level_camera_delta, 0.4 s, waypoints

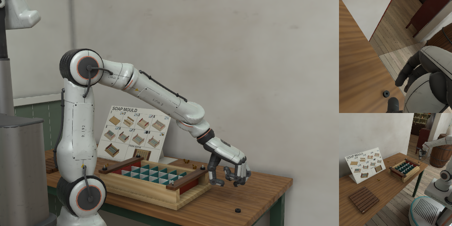R 201 472 1246, 0 100 1, 100 0 -9, 14, tips 24 41 155, 24 93 157, 9 62 105, -14 57 93, -31 55 84. Base. Camera 558, 0 16 99, 100 2 0

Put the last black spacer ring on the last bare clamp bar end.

R532554485499518497501t500500500i500500500m500500500r500500500l500500500 B500500500
